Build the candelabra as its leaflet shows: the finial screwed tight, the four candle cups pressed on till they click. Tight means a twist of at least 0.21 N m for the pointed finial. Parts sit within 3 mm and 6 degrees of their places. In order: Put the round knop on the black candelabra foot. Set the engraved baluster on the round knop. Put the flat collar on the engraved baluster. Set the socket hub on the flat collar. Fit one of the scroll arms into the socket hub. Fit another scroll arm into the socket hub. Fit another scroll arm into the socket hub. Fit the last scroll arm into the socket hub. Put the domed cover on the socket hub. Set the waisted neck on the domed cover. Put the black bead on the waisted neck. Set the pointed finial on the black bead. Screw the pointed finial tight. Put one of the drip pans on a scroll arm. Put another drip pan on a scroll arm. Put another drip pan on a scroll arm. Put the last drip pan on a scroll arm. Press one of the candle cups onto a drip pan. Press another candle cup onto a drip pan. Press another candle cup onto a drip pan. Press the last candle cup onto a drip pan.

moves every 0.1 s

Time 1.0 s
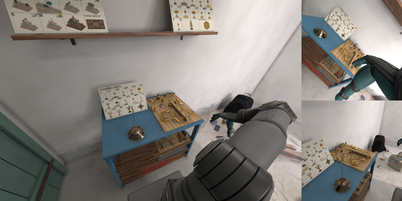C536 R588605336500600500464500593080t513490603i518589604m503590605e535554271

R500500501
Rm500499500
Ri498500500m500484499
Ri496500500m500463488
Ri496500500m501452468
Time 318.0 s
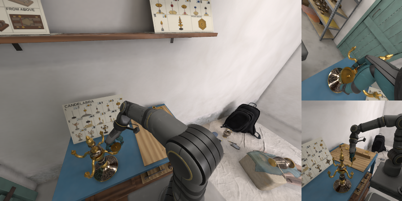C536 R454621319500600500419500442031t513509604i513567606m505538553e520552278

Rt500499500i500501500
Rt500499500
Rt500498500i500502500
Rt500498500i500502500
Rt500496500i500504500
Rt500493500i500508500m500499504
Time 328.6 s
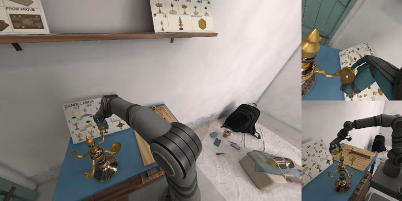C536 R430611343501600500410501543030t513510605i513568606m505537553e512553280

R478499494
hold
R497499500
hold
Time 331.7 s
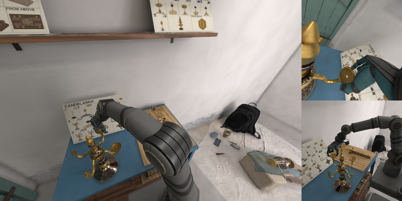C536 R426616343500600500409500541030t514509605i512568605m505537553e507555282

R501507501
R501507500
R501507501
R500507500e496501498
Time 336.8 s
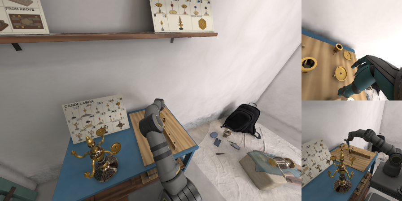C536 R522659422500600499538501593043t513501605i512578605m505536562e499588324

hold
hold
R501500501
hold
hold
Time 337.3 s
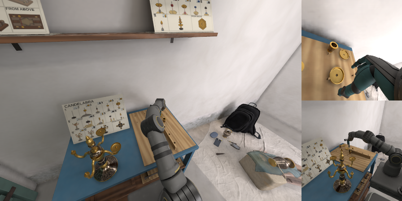C536 R525660425500600500542500591043t513501605i512578605m505536562e501591326

hold
hold
R500499499
hold
hold
hold
hold
R500500500
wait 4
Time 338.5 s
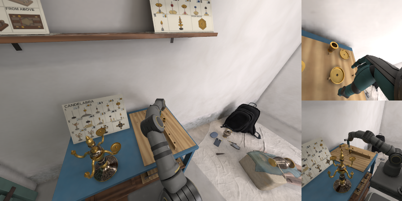C536 R525660424500600500541500591043t513501605i512578605m505536562e500591326

R496509505
R492519509
R491526511
R492527509500501500500
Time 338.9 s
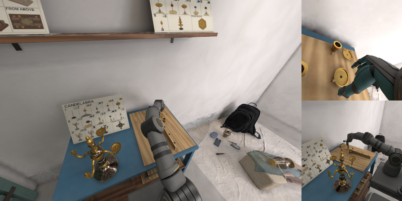C536 R523665427500600500541500591043t513501605i512578605m505536562e500595328

R496523505
R498518503
R500511501
R500506500
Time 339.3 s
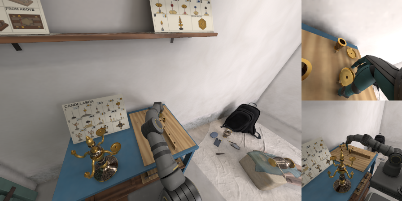C536 R522671428500600500542500591043t513501605i512578605m505536562e500600329

hold
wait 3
Rt500504500i500495500
hold
Ri500495500
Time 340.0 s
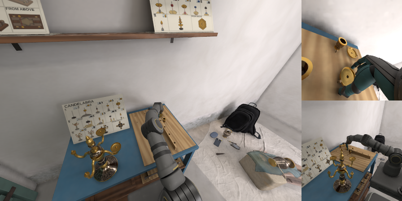C536 R522671428500600500542500591039t513503605i512574605m505536562e500600329

Rt500503500i500495500
Rt500503500i500495500
Rt500503500i500495500
Rt500503500i500495500
Rt500503500i501500500
Rt500502500i500497500
Rt501506500i501493500m500500498
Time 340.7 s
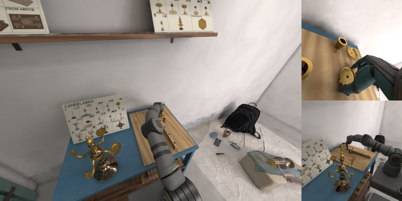C536 R522671428500600500542500591033t512507605i513569605m505536562e500600329

Rt501510500i501488499m500500497
hold
R496489497500498500500t501511499i501488498m500500497
R490471490500494500500m500500497e492475488
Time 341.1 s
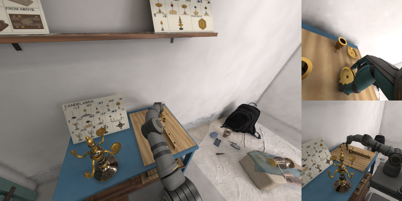C536 R522671428500600500542500591031t513508605i513567605m505536559e500600329

R478457480500488500500e488457477
R466453467500482500500m500500497e488444467
R457458458500477500500e492440460
R452463453499475500500
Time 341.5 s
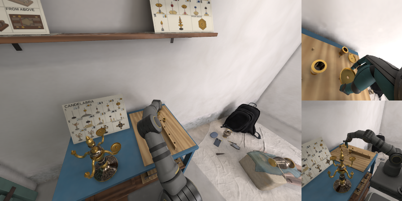C536 R514659420500600501528499596031t513508605i513567605m505537555e497585321

R450465451499473500500m500500498
R450466450499473500500
R449466450499473500500
R449466450499473500500
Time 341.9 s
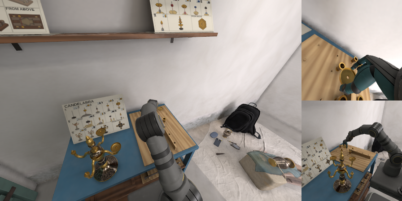C536 R498648405500600501500499600031t513508605i513567605m505537554e498569308

R449466451499473500500t500511499m500501499
R449466451499473500500
R450466451499473500500
R450466451499473500500
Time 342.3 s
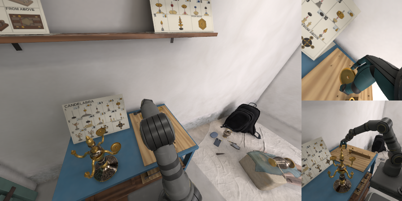C536 R482638391501600500473500596031t513508604i513567605m505537553e504560295

R450466451499473501500
R450466451499473500500
R450465451499473500500
R450465451499473500500
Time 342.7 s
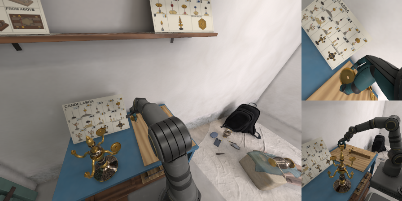C536 R467628376500600500447500585031t513508604i513567605m505538553e510555286

R450465451500473500500
R449466451500473501500
R449468451500473500500
R449470451499473500500
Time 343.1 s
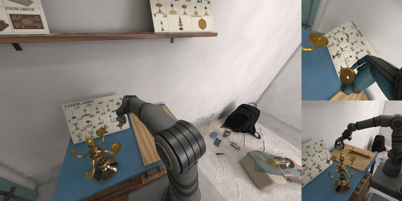C536 R451618361500600501425500566031t513508604i513567605m505538553e514553282

R449472450499473500500
R449474449499473500500
R448477448499473501500
R447481448499474501500
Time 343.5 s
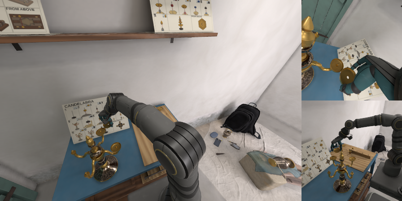C536 R435610346501600500410500543031t513508604i513567605m505538553e513553280

R446487447499474501500
R445493447500474500500
R446497447500473500500
R446501448500474500500e468510502
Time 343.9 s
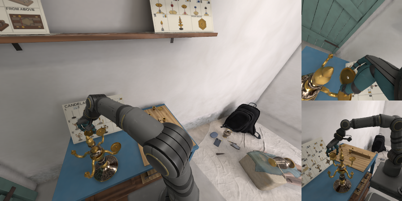C536 R418607330501600500401501516031t513508604i513567605m505538553e507555281

R452505453499477501500
R460511460499481501500
R472513472499487501500
R484510484
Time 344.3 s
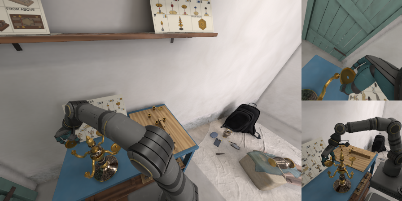C536 R405609316501600500400501494031t513508604i513567605m505538553e498558282

hold
hold
hold
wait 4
R502499502
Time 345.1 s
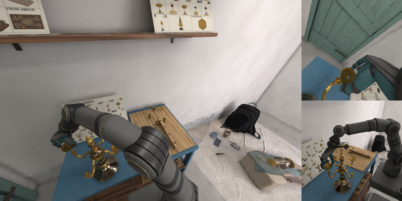C536 R403611315500600500400500491031t513508604i513567605m505538553e497559282

hold
hold
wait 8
R501500501
R501502500498500500500
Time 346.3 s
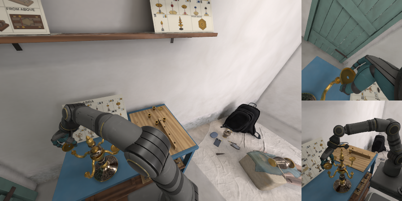C536 R403611315500600500400500491031t513508604i513567605m505538553e497559282

R501505500497500499500
R501507500496500499500
R500507501495500499500
R500507501495500499500
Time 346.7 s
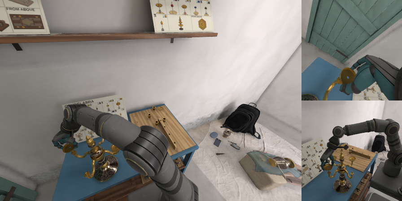C536 R403613315501600495400501491031t513508604i513567605m505538553e496559283

R500507500495500499500
R501507500495500498500
R501507500495500498500
R501508501495500498500
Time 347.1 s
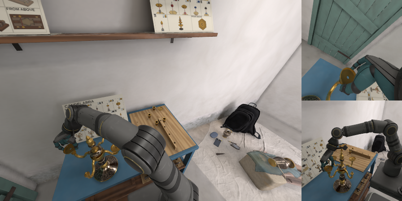C536 R403615314503599490400502491031t513508604i513567605m505538553e494560284

R501508501
R501507501
R501507500
R501507500499500500500
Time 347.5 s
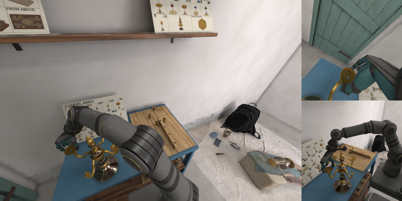C536 R403618314504599488400503491031t513508604i513567605m505538553e493561285

R501507500
R501506501
R501506501
R501506501
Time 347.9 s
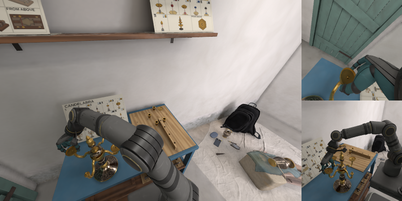C536 R403620314504599487400503491031t513508604i513567605m505538553e493561285

R501506501
R501505501
R501503501
hold
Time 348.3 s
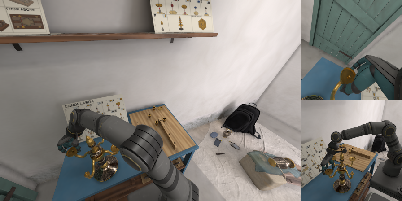C536 R403622314504599487400503491031t513508604i513567605m505538553e493561285

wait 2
Rt500509499i501491499
Rt500504500i500496500
Rt500499500i500501500
Rt500499500
Rt500498500i500502500
Rt500498500i500502500
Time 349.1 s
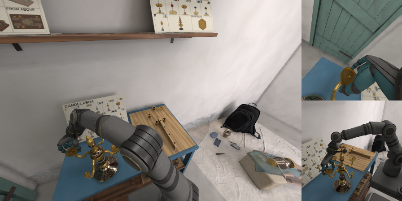C536 R403622314504599487400503491034t513506604i513569605m505538553e493561285

Rt500495500i500505500
Rt500494500i500508500m500499504
Rt500496500m500500505
Rm500500505
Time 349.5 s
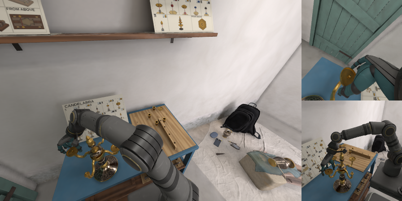C536 R403622314504599487400503491043t513501604i513576605m505537557e493561285

Rm500500505
Rm500500505
R501499501
R505486506500503500500m500500502
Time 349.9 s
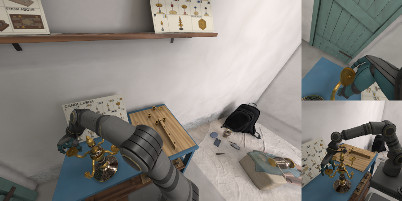C536 R403622314504599487400503491043t513501604i513577605m505537562e493561285

R511469514499506500500
R522462529498513501500
R534467543497519501500
R542477554497523501500
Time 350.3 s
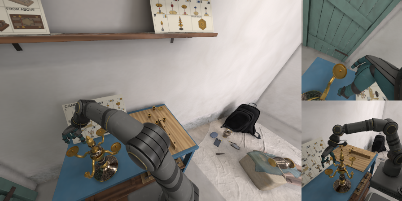C536 R409612323501599485400502505043t513501604i513577605m505537562e497559285

R547485559496525501500
R548494561496526501500
R548503561496526502500
R547514560497526502500
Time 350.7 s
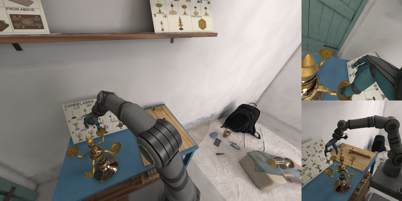C536 R423610341495598481405501531043t513501604i513577605m505537562e503557286

R546522558497526502500
R545530556497527502500
R544535554497527502500e499503509
R542540552497527502500
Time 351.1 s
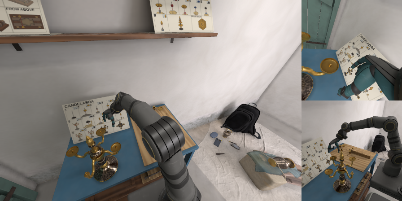C536 R437619358487597480417500556043t513501604i513577605m505537562e506557289

R541543551498526502500
R540546550498526503500
R539546548499526503500
R530536537499521502500
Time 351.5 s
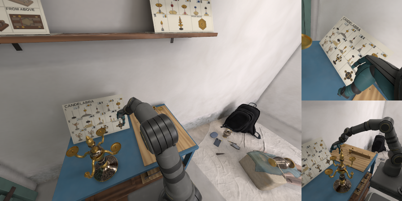C536 R448633373479596483436500577043t513501604i513577605m505537562e504559294

R519523522
hold
hold
hold
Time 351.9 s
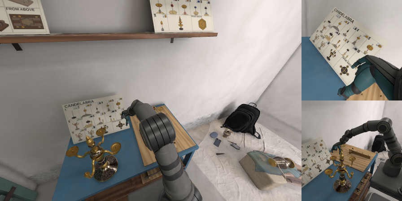C536 R452637376477596484442500582043t513501604i513577605m505537562e503561297

hold
hold
hold
hold
R499500500
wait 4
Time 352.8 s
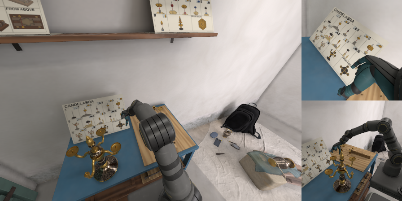C536 R451637376478596484442500581043t513501604i513577605m505537562e503561296

B500497500
B500487500
B500471500
B500456500
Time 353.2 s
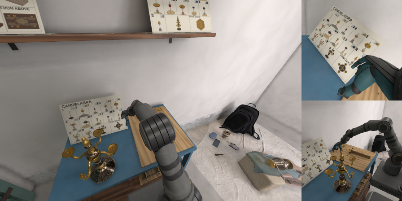C536 R455638375478596484440500580043t513501604i513577605m505537562e506561296

B500447500
B500445500
B500452500
B501465501
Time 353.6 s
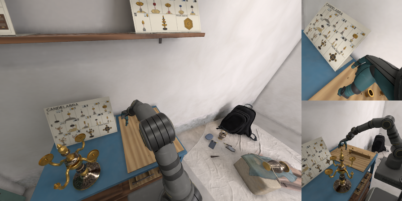C536 R453634374478596484441500580043t513501604i513577605m505537562e503558294

B501483501
hold
hold
hold
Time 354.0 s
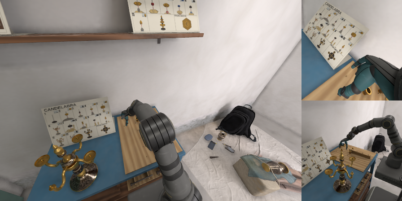C536 R451636375478596484441500580043t513501604i513577605m505537562e504560296

hold
hold
hold
R513506516499508501500
R526512532499515502500
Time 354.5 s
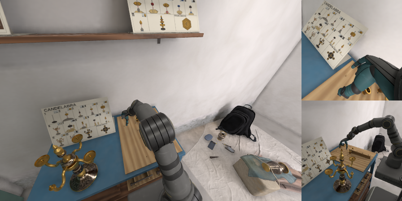C536 R453638375477596484444500583043t513501604i513577605m505537562e504561295

R538517546499522503500
R543519551499525504500
R544520553499526504500
R544520553499526504500
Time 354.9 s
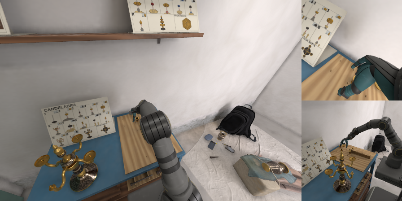C536 R465644391470595489467500594043t513501604i513577605m505537562e503565301

R544520553499526503500
R544520553499526504500
R544520552500526504500
R544520553501526504500
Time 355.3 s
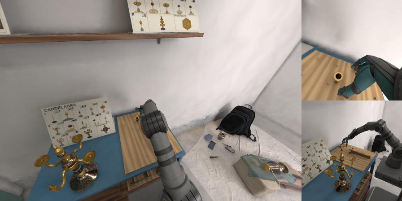C536 R478650407464593497493500600043t513501604i513577605m505537562e502572310

R544520552501526504500e495535529
R543520552501526503500e495539529
R543520552501526503500e496544529
R541519551501526503500
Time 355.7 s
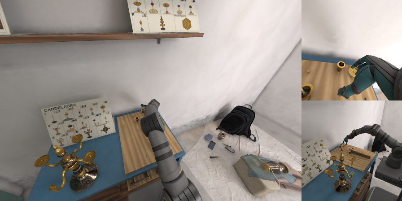C536 R491656423462592508520501598043t513501604i513577605m505537562e501584319

R537518546502523503500
R531515539502520503500
R521510526
R511505514501508501500
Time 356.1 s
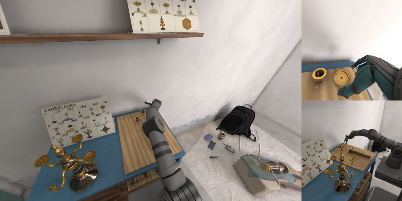C536 R501661435461591516539500592043t513501604i513577605m505537562e503597327

hold
R501500502
hold
hold
hold
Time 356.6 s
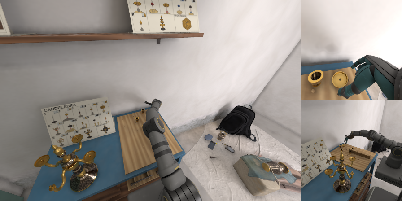C536 R501661436462591517541500591043t513501604i513577605m505537562e503599327

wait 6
R494509504
R489519509500499501500
R488527510
R491528509
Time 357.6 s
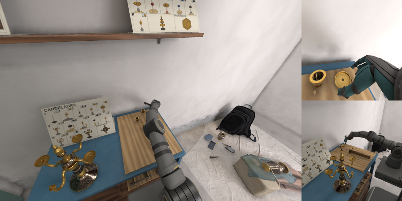C536 R499665438461591517541500591043t513501604i513577605m505537562e504604329

R495523505
R497518503
R498511501
hold
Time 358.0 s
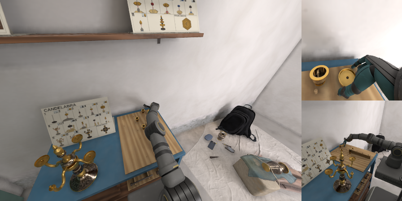C536 R497672439461591517541500591043t513501604i513577605m505537562e505610330

R500502500
hold
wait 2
Rt500505500i500494500
hold
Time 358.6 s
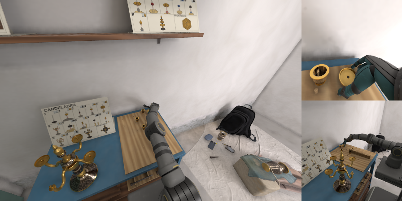C536 R497672439461590517541500591043t513501604i513576605m505537562e505610330

Ri500494500
Rt500505500i500494500
Ri500494500
Rt500504500i500494500
Rt500504500i500495500
Rt499502500i500497500
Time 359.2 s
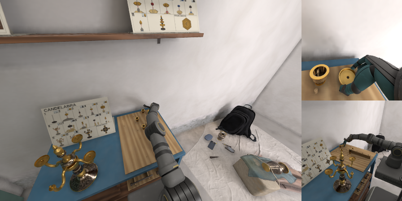C536 R497672439461590517541500591032t513507604i513568605m505537562e505610330

Rt500506500i501493500m500500499
Rt500510500i501489499m500500497
R499489496500499500500t500511500
R495470487500497500500t500512499i500488498m500500497
R490455475501494500500t500512499m500500497
R483451459500490500500t501512499e483431470
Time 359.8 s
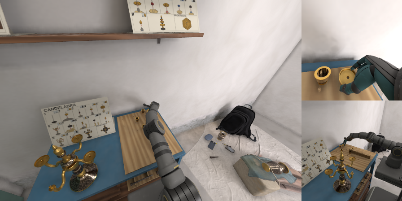C537 R496666436461590517539500592031t513508605i512566605m505537558e503602328

R479455447500488500500m500500497
R475459439499486500500
R475461436499485500500
R474462435499484500500i502489499m500500498
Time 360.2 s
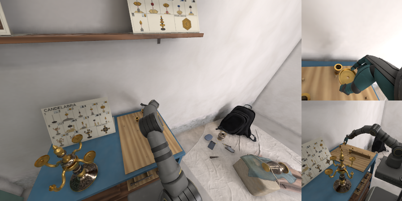C536 R489653420459590512527499596031t513508605i512566605m505537555e500581317

R475462436499484499500
R475462436499484499500
R475462437499485500500t500512499m500501498
R475462437499485500500
